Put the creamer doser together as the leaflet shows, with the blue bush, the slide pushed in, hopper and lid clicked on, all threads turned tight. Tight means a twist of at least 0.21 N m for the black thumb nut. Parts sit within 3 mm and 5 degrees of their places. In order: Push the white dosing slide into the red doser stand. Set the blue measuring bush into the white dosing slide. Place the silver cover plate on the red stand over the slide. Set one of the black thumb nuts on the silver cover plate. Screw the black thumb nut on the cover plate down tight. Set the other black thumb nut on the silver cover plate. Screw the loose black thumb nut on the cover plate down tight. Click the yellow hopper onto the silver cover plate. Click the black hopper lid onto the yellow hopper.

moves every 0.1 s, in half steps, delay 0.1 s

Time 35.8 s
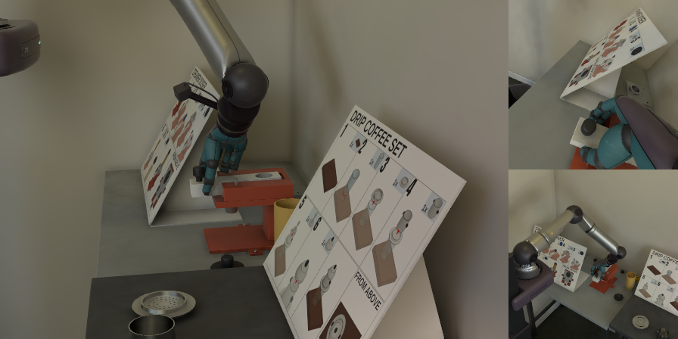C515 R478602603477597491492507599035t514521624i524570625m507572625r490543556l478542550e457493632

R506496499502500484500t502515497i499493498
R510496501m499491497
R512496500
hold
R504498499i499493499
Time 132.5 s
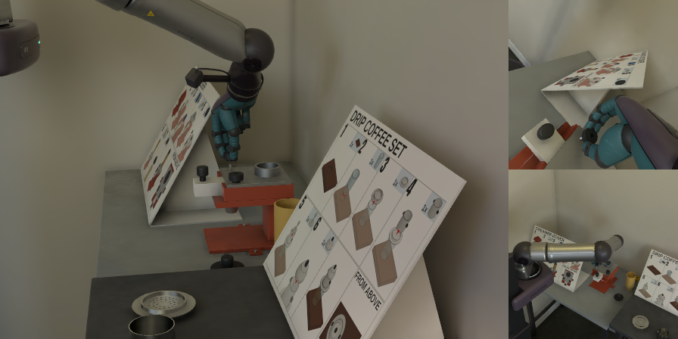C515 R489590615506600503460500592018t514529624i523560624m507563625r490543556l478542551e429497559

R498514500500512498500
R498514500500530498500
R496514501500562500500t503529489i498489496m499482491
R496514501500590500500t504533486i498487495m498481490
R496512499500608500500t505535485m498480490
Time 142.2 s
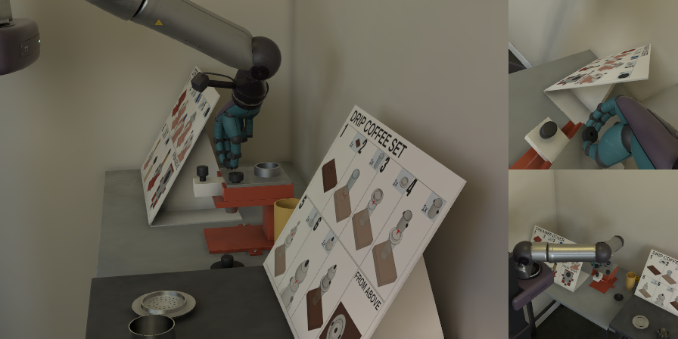C515 R489593615500600499472501596019t513530624i523564624m506564624r490540561l479539556e431500560

R497498505502646500500t505524492i499491498m499491497l500500498
R497498505502646498500t505520494i499493498m499492498r500501497l500501498
R497500506502646498500t504517495i499494498m500494498l500501498
R497500506502646500500t503515496i499496499m500496499
R497500505502646498500t504513497i499498500m501497499r499501499l500501499e597350686
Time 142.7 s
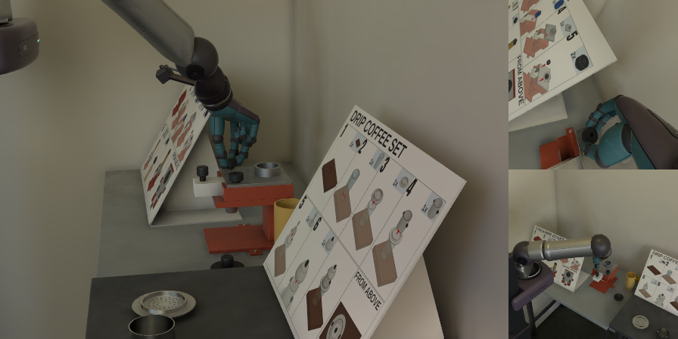C515 R489593615499600499566501575020t513528624i523563624m506564624r491541557l479540552e422482556

R498498502500644498500l500501499
R500496498497640496500t507515496r499501499
R497496496496628499500t507514497r500501499l500501499
R497496496496612499500e548470669
R498496498496578499500
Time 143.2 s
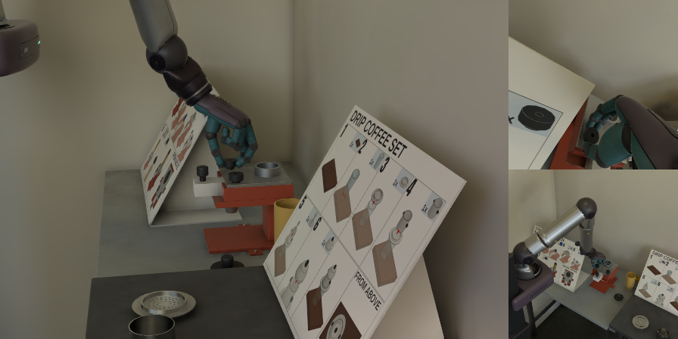C515 R489593616499600502599501489021t514529624i523563625m506565625r490542556l478542551e439459593

R498498500496544499500
R498498500t504511497r500501500
R498498500498508500500t503510497
Ri500497499m500496499
hold
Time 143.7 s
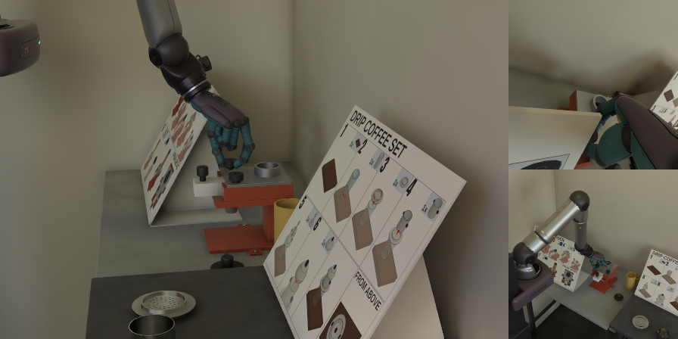C515 R489593615500600500593500463021t516529624i523565625m506565625r490543556l478542551e443457608

Rt502511497i499496498m499495498
R498498500500498500500t501507498i499498499m500497499
R498498500500492500500t500501500i500499500m500499500
R498498500500478500500t500498500i500502500m501502500
R498498500500452500500t500496500i500504500m500504500
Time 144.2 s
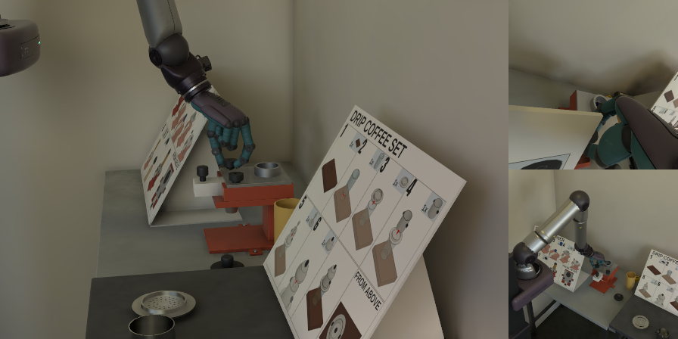C515 R489593615500600500594500465023t515528624i523565625m506566625r490543556l478542551e443457608

R498498500500424500500
R498500500502400500500m500502500
R496500499502382500500r500498503l500498504
R496500499502368500500t500499500r500498506l500499503
R497498494500360498500r500499504l501498506e387634267
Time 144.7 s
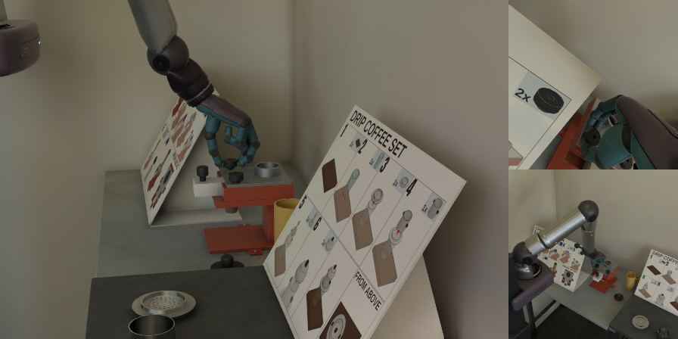C515 R489594617499600501597501524030t515525624i523569625m506570625r490542558l478541553e437460588

R500496488499358496500r500500502l501500503
R503492481499358496500r500500502l500500503e408696345
R503492481501356496500l500500502e454674418
R502494486504356497500r500500502e510640482
R499496494504354499500r500500502e550604527
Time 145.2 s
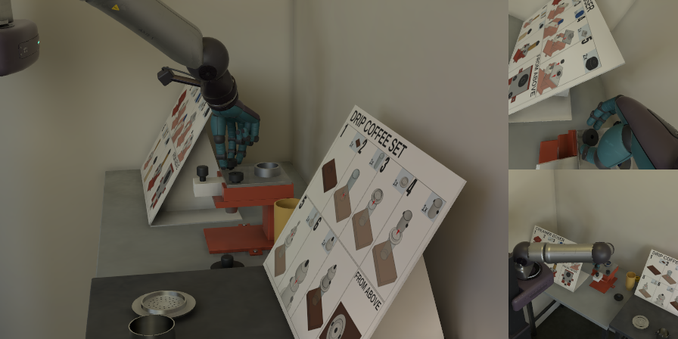C515 R489594616500600498532502595031t515524624i523569625m506570625r490541563l478540558e420490553

R498496498504354501500r500500502l500500501
R496498501502354502500r500500502
R496496503502358502500
R496496503500372502500r500499501l501499501
R498496502500392502500r500499501
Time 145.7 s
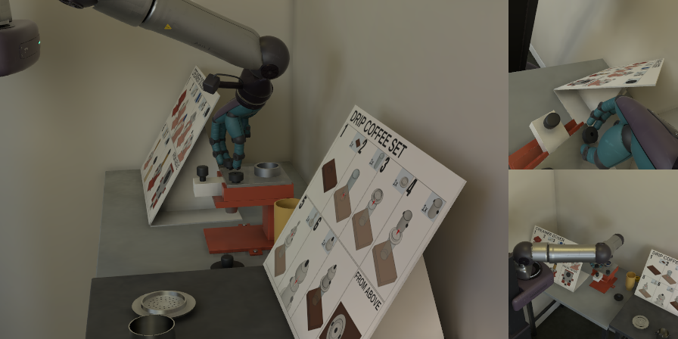C515 R489593615501600500438501578031t515524624i523569625m506570625r490541565l478540559e433504563

R498498502498430502500e542508555
R498498502498462502500
hold
hold
hold
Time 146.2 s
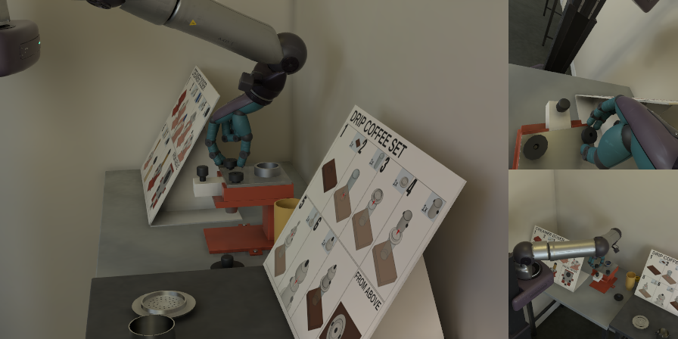C515 R489593615500600500412500548031t515524624i523569625m506570625r490540566l479539560e442505573

Rt500501500
R496500501500502500500t500505500i500496500m500496500
R496500501500504500500
R496498501500508500500t500504500m500496500
R498498500500514500500t500503499i500501500m500499500
R498498500500538500500t501515496i500495499m500495498r500500498l500501498
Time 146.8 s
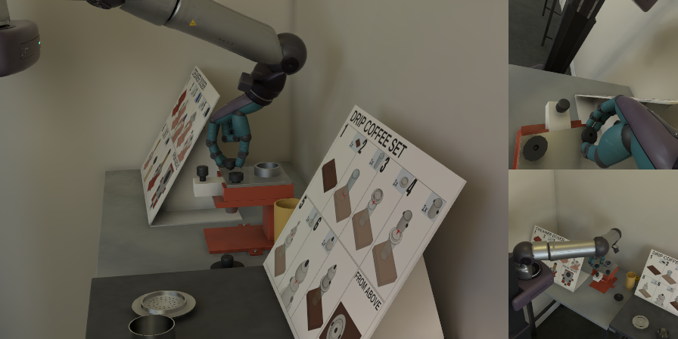C515 R489593615500600500413500549024t515527625i523566625m506566625r490540566l479539560e442505573

R498500500500564500500t503527490i499489496m499490495r500500497l500500497
R496498501502598500500t504533486i498486495m499487494r500500497l501500497
R496498501502622500500t504530488r500500497l501500497e421490414
R496498501502636500500t505530488i498486496m500487495r500500497
R496496503502644500500i498487496r500500497l500500498
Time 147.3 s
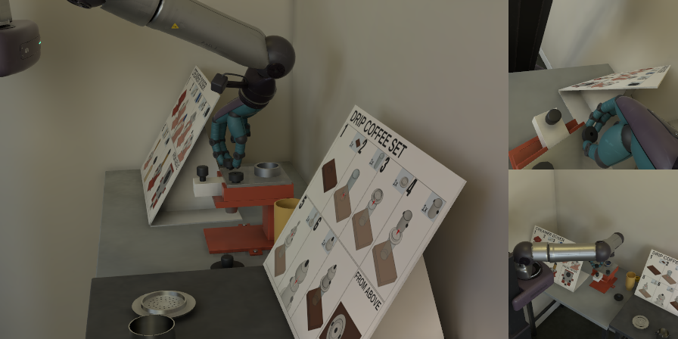C515 R489593615500600499445501584019t514530623i523564624m506564624r490540563l479539556e434504563

R496498503502646500500t505527490i498488497m500489496r500500497l500500498e414448433
R496498503502646500500t504523492i498490497m499491497l500500498
R497498505502646500500t503520493i499491497m499492497r500501497l500501498
R495500507502646500500t503518495i499492498m500493498l500501498
R495500509502644498500t503516495i499493498m500494498
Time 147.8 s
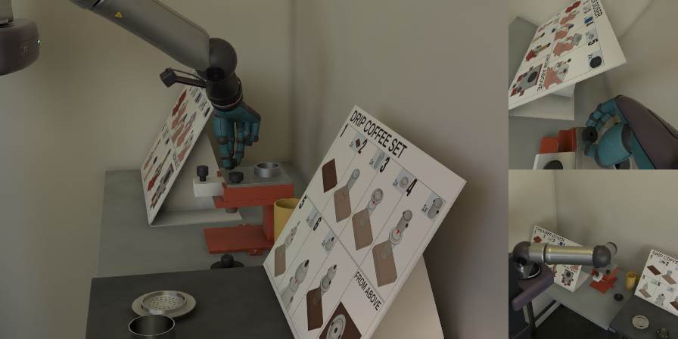C515 R489594615499600499541501591020t514530624i523564625m506564624r491540558l479540553e419491552

R495498507502642498500t504516496i499495499m500495499r499501499l500501499e610324709
R498496502499638496500t506516496i499497499m500496499
R500496498497634496500t506516496i500497499r499501499l500501499
R497496496495624497500r500502499
R497496496496612499500m500494498
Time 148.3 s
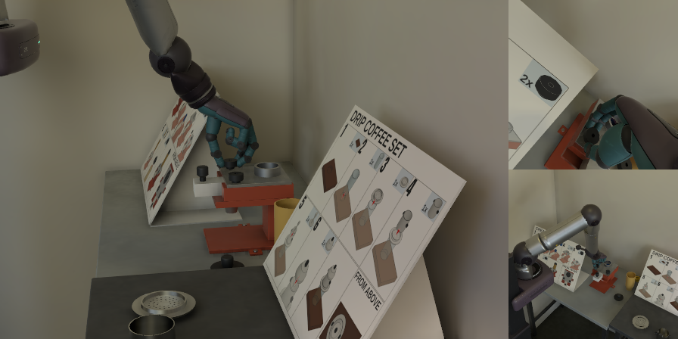C515 R489594616498600502598501518020t511529624i523563624m506565624r490541556l478541551e437460587

R498496498496586499500i499494499m500493498
R498496500496552499500t504516495i499493498m500492497
hold
Rt502514496
Ri498493498m500493498
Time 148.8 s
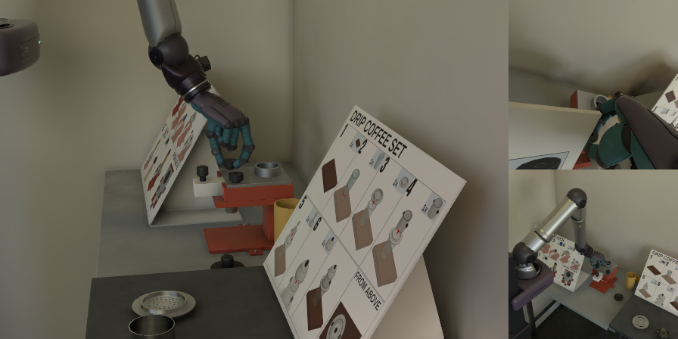C515 R488593615500600501593500464020t513530624i524564625m506565625r490543556l478542551e443456613

hold
R498498500500498500500t502509498i499495499m500495499
R498498500500494500500t501503499i500498499m500498499
R498498500500482500500t500499500i501501500m500501500
R498498500500458500500t500497500i500503500m500503500e489504433
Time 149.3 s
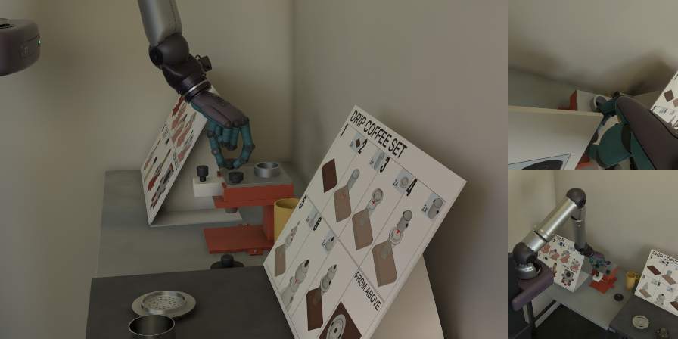C515 R489593616500600500593500464021t512529624i524564625m506566625r490543556l478542551e443456614

R498498500500432500500t500497500i500503500m500503500
R498500498502406500500
R498500498502388500500
R496500499502378500500t501499500i500501500r500499502l500499501
R495500497502372498500t502499500r500498506l501498505
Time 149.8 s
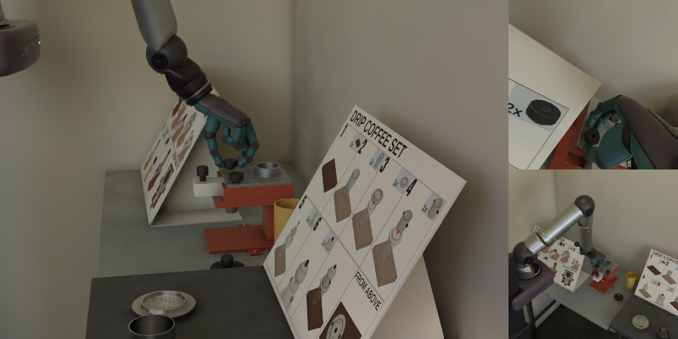C515 R489594617499600500599501511028t512526624i524568625m506569625r490543556l478542551e439458593

R499496492500370498500r500498506e374670261
R503492481499370496500i499501500r500499503l500499503e380708303
R507490479501368494500t501499500r500500502l500500502e416702374
R504492483503364495500r500500502e470676446
R501494492504358497500l500500502
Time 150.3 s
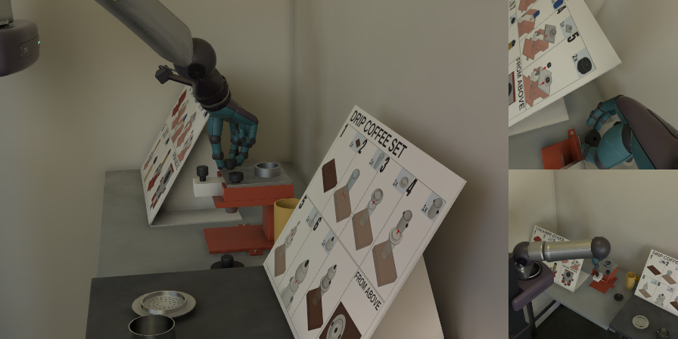C515 R488594616499600498553502585030t515524624i524569625m506569625r490541562l478539556e420488553

R498496498504356499500r500500502
R496496501502354502500r500500502l500500502
R496498503503354504500e597538589
R497498505501360504500r500500502
R497498505501376504500r500499501l501500501
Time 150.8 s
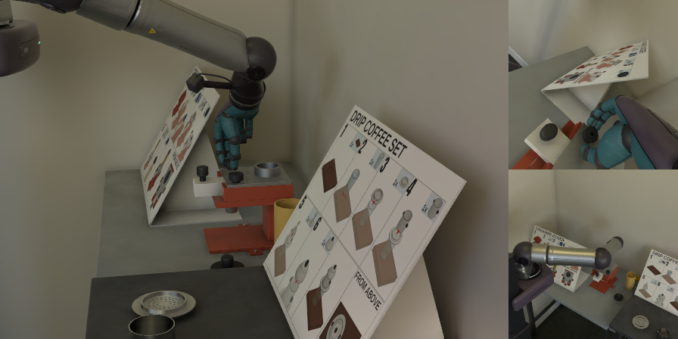C515 R489594615501600499457501590030t515524624i523569625m506569625r490541565l478539558e430506559

R497496505500404502500
R498496502500440502500
hold
R498498500
hold
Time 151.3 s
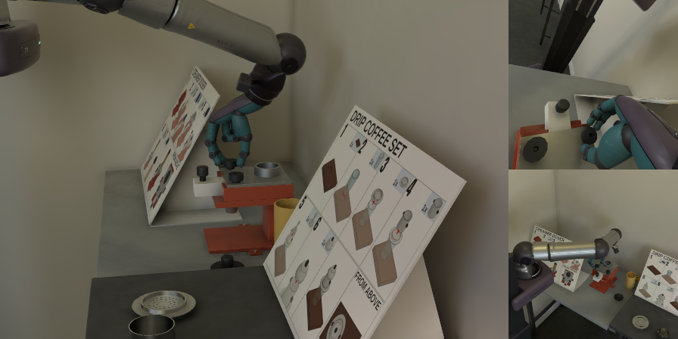C515 R489593615500600500413500549030t515524624i523569625m506569625r490540566l479539559e441507572

hold
R498500500500502500500t500503500i500497500m501496500
R498500500500504500500i500496500
R498500500500508500500t500504500m500496500
R498500500500514500500t500499500i500501500m499500500
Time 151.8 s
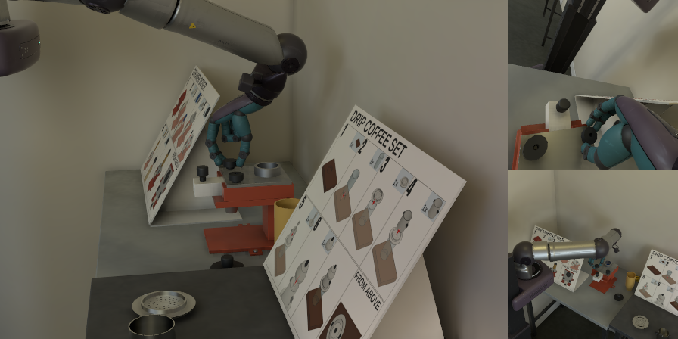C515 R489593615500600500413500548026t515526624i523567625m507566625r490540566l479539559e441507572

R496500501500536500500t501512497i500496499m499495498r500501499l500500499e478508473
R496500501500564500500t503525492i499489497m500488495r500500497l500500497
R496498501500598500500t504534486i498484495m500485493
R496498501500622500500r500500497l501500497e419498414
R496498501500638500500t505533486i498486495m499485493r500500497l501501498
